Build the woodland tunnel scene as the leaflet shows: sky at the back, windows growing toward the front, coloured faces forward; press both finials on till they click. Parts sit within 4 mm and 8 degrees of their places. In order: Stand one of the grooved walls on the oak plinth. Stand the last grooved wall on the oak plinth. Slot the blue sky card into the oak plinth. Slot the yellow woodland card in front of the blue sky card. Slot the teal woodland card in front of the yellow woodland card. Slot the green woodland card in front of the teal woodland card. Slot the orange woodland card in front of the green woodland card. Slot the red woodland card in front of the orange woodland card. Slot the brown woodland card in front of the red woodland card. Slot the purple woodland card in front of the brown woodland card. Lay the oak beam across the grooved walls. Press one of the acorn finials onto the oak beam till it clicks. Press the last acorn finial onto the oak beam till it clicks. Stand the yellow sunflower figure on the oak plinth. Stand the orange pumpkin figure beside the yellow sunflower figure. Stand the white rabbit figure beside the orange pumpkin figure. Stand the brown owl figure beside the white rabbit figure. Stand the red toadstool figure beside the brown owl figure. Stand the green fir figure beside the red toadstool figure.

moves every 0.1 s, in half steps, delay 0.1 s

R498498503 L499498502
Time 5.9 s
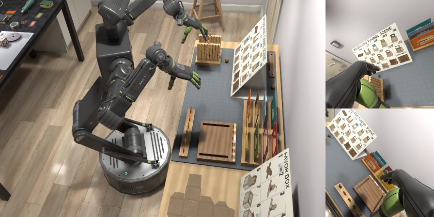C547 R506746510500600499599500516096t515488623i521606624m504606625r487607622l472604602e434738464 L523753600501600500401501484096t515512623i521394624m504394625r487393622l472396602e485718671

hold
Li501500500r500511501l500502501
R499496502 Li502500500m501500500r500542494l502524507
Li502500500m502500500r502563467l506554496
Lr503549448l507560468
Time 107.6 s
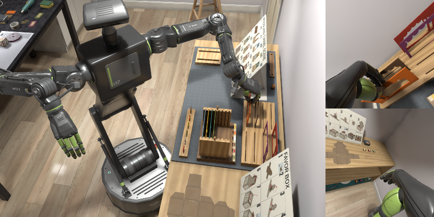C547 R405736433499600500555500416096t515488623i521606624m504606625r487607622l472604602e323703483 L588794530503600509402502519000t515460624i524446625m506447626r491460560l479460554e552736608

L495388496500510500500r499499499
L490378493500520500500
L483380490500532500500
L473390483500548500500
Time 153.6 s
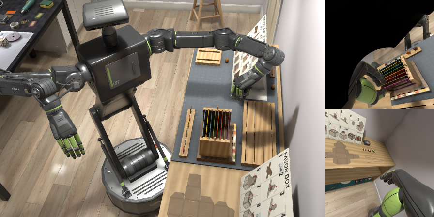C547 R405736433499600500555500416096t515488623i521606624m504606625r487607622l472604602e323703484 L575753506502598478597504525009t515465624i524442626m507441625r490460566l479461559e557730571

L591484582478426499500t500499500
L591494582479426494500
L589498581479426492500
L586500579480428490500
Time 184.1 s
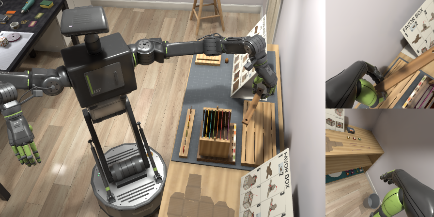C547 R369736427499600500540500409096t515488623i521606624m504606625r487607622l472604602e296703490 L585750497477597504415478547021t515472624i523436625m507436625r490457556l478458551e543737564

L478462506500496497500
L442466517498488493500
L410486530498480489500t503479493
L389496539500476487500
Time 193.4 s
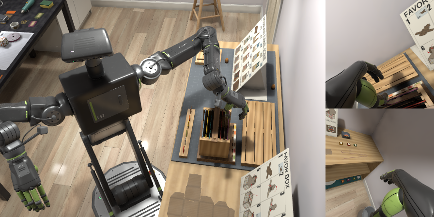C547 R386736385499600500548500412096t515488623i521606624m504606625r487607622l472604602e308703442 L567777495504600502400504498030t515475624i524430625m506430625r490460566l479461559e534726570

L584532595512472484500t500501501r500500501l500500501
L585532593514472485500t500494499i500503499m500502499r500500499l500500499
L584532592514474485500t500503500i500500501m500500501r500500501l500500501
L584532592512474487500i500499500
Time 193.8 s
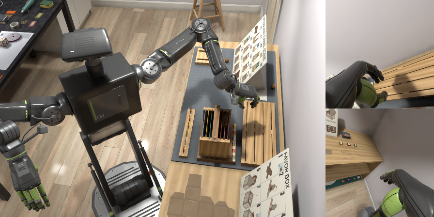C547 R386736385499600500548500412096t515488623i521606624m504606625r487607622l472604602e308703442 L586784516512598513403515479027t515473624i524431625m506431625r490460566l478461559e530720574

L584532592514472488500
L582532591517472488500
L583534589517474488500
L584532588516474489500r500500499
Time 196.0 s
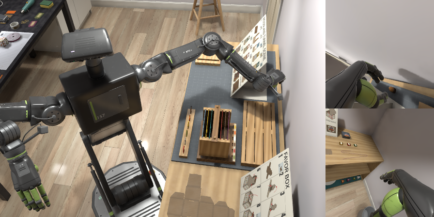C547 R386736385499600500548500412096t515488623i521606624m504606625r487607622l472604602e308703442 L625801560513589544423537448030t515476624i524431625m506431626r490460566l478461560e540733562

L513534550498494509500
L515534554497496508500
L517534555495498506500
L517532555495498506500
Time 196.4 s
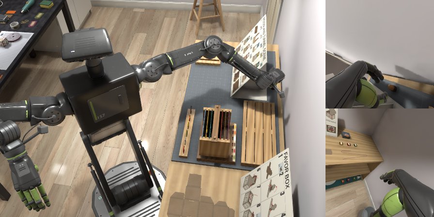C547 R386736385499600500548500412096t515488623i521606624m504606625r487607622l472604602e308703442 L629810573505591541423530444030t515476624i524431625m506431626r490460566l478461560e541737560

L514530548497498508500
L510526540498498506500
L505514524
hold
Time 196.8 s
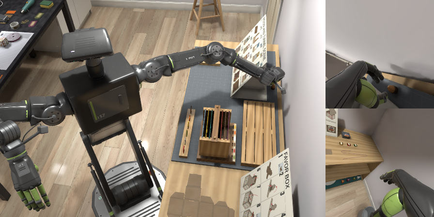C547 R386736385499600500548500412096t515488623i521606624m504606625r487607622l472604602e308703442 L631816580501592540422526442030t515476624i524431625m506431626r490460566l478461560e543742556

hold
hold
hold
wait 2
L497496500
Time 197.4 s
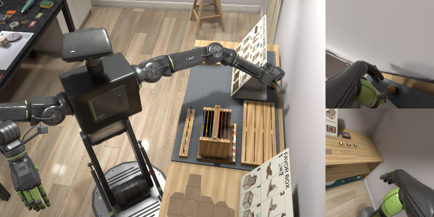C547 R386736385499600500548500412096t515488623i521606624m504606625r487607622l472604602e308703442 L631816580501592540423526442030t515476624i524431625m506431626r490460566l478461560e543742556

hold
hold
hold
L500508497
L499520494t500501500i500499500m500501499
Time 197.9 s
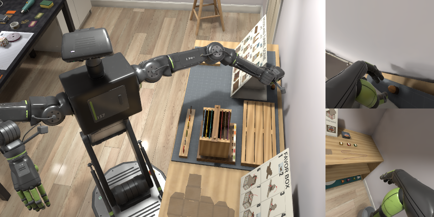C547 R386736385499600500548500412096t515488623i521606624m504606625r487607622l472604602e308703442 L631816580501592540423526442030t515476624i524431625m506431626r490460566l478461560e543743556

L499526494t500496500i500501500m500503499l500500499
L498524499t500498501m500501500
L497524500t500497500i500501500m500502500
L498522499t500501500i500501500m500499500l501500500
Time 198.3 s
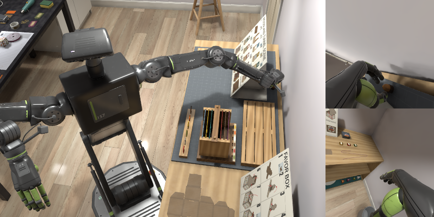C547 R386736385499600500548500412096t515488623i521606624m504606625r487607622l472604602e308703442 L631821580501592540423526442027t515474624i524431625m506432625r490460566l478461559e543747553

L498512499t500501500
Lm500499500
hold
Lt500495500i500503500m500505500
hold
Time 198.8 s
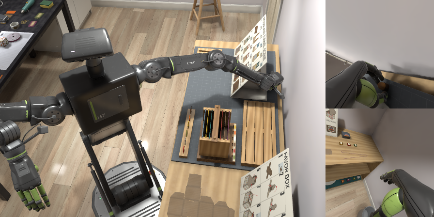C547 R386736385499600500548500412096t515488623i521606624m504606625r487607622l472604602e308703442 L631824579501592540423526442025t515474624i524433625m506433625r490460566l479461559e543749552

Lt500495500i500503500m500505500
Lt500496500i500503500m500505500
Lt500496500i500503500m500505500
Lt500501500i500503501m500499500
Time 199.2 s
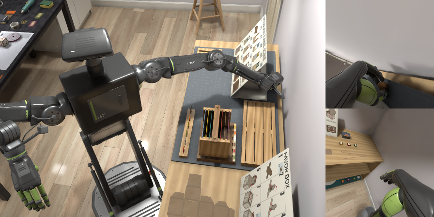C547 R386736385499600500548500412096t515488623i521606624m504606625r487607622l472604602e308703442 L631824579501592540423526442017t515469625i524436625m506438626r490460566l479461559e543749552

Li500504501m500499500
Lt500497499i500500499m500502499
Lt500492499i500501499m500505499
Lt501490497i499502498m500506498r500500497l500500497
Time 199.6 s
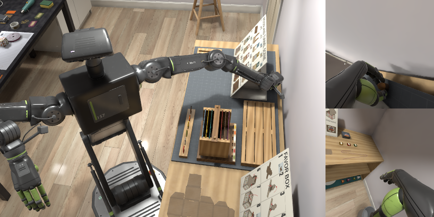C547 R386736385499600500548500412096t515488623i521606624m504606625r487607622l472604602e308703442 L631824579501592540423526442016t515469624i524438625m506438625r490460566l479461559e543749552

Lt501491498i499503499
Lr500500497
Lr500500497l501499498
Ll501499498
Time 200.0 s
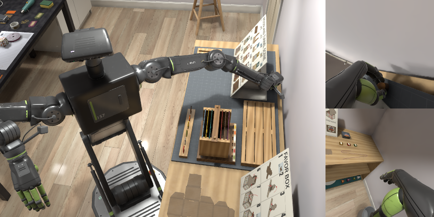C547 R386736385499600500548500412096t515488623i521606624m504606625r487607622l472604602e308703442 L631824579501592540423526442014t515467624i523438625m507439625r490460561l479460555e543749552

Lr500500497l500499498
L497494500
L497478500r500499497l500500498
L498460499
L496448492501500498500t500492498l500499498
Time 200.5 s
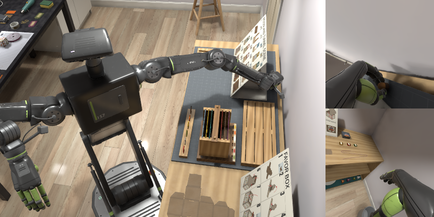C547 R386736385499600500548500412096t515488623i521606624m504606625r487607622l472604602e308703442 L631821579501592540423526442013t516467624i523438625m507439625r490460558l479459553e543746554

L492446481501500496500
L488452466502500494500m499505498r500499499
L483460455502502494500t500491497m499506497l500500499
L483466452504502495500t500490497i500504499r499499499
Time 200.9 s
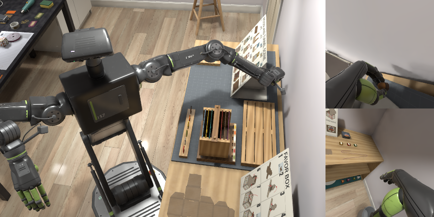C547 R386736385499600500548500412096t515488623i521606624m504606625r487607622l472604602e308703442 L629810573505591541423530443013t516467624i523438625m506439625r490459557l478458552e541738559

L483466452504502495500t500489496m500507497r499499499
L483466450502504494500m500506498r500498499
L483464452502504494500t499489497
L486470455502504494500
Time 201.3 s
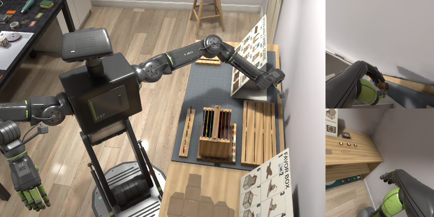C547 R386736385499600500548500412096t515488623i521606624m504606625r487607622l472604602e308703442 L626803563510590543423535446012t516466624i524439625m506439625r490457556l478459551e540734561

L489476462
L494486478501502498500t499491497i499503499
L496494492t499493498i499502500m500506498
L497498500
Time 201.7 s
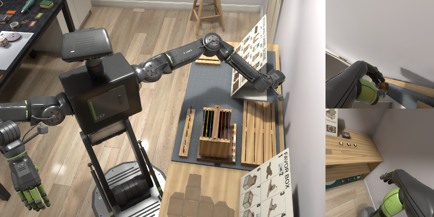C547 R386736385499600500548500412096t515488623i521606624m504606625r487607622l472604602e308703442 L625800557513589544423537448013t515467624i524438625m506439625r490457556l478459551e540734562

hold
hold
hold
L491496478498502503500
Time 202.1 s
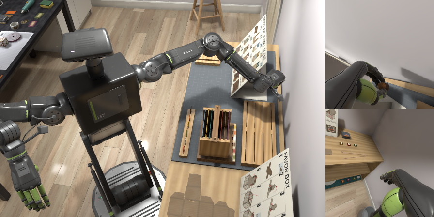C547 R386736385499600500548500412096t515488623i521606624m504606625r487607622l472604602e308703442 L625800558513589544423537448013t515467624i523438625m506439625r490457556l478459551e540733562

L481496456494504508500
L469498427491506516500
L462498410488508519500
L458500399489508522500
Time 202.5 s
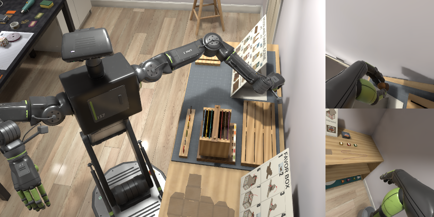C547 R386736385499600500548500412096t515488623i521606624m504606625r487607622l472604602e308703442 L619800543506592538418526449013t515467624i523438625m506439625r490457556l478459551e541735560

L458506399489508522500
L466530415490508520500
L474552438492506514500
L483556465496502509500
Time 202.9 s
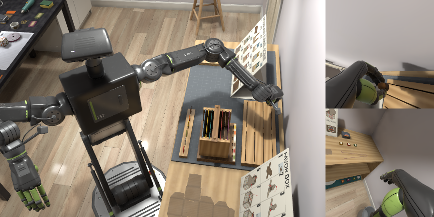C547 R386736385499600500548500412096t515488623i521606624m504606625r487607622l472604602e308703442 L612806525495595531413511453013t515467624i523438625m506439625r490457556l478459551e543741555

L492548487
L498526499
hold
hold
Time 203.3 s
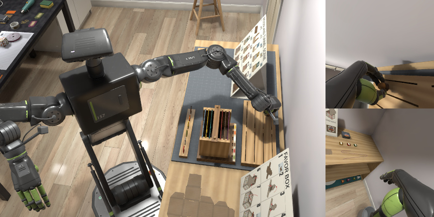C547 R386736385499600500548500412096t515488623i521606624m504606625r487607622l472604602e308703442 L611813523493595531412509453013t515467624i523438625m506439625r490457556l478459551e544744552

hold
hold
L497502500
L497508500501502498500
L497512500
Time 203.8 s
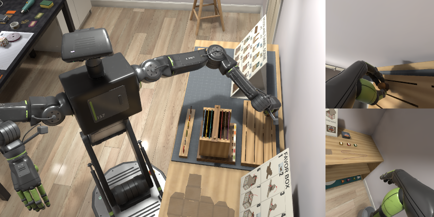C547 R386736385499600500548500412096t515488623i521606624m504606625r487607622l472604602e308703442 L611814523494595531412509453013t515467624i523438625m506439625r490457556l478459551e544744552

L496512499500500497500t499494498i500501499m500504498
Lt500498500i500501500m500501500
L498500499t500501500i500499500m500499500
Lt500503500i500497500m500497500
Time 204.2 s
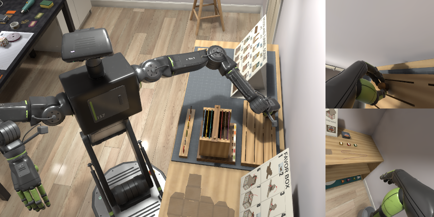C547 R386736385499600500548500412096t515488623i521606624m504606625r487607622l472604602e308703442 L610816523495595531412510453014t515468625i524438625m506439626r490457556l478459551e544744552

Lt500505500i500495500m500495500
Lt500509500i500491500m500491500r500502504l501501504
Lt500507500i500494500m500493500r500501503l500501503
Li500497500r500502506l501502506
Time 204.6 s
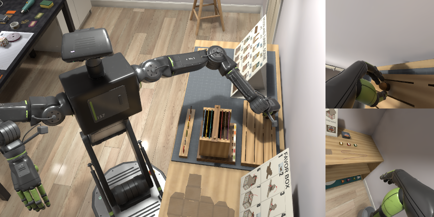C547 R386736385499600500548500412096t515488623i521606624m504606625r487607622l472604602e308703442 L611816523495595531412510453031t515476625i524430625m506430626r490458559l478460554e544745552

Lt500501500r500501504l500500503
Lr500500504l500500503
Lr500500502l500500502
Lr500500502l501501502
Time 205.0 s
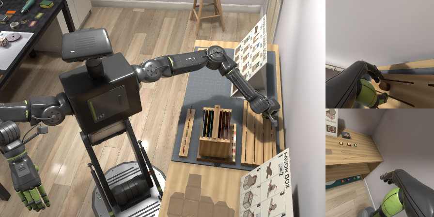C547 R386736385499600500548500412096t515488623i521606624m504606625r487607622l472604602e308703442 L611816523495595531412510453033t515477625i524429625m506429626r490459564l479461559e544745552

hold
Lr500500502
Lr500501501l500500501
L497494500r500501501
L497478500
L499462502
L498458503491502498500
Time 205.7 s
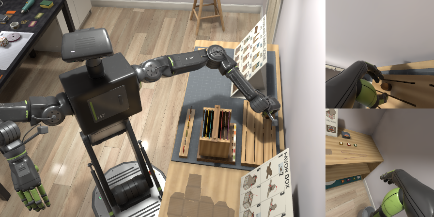C547 R386736385499600500548500412096t515488623i521606624m504606625r487607622l472604602e308703442 L611811523495595530412510453033t515477625i524429625m506429626r490460566l479461560e544743553

L496466505482506497500
L498474509474508495500
L497484510466508495500
L497488510465508497500
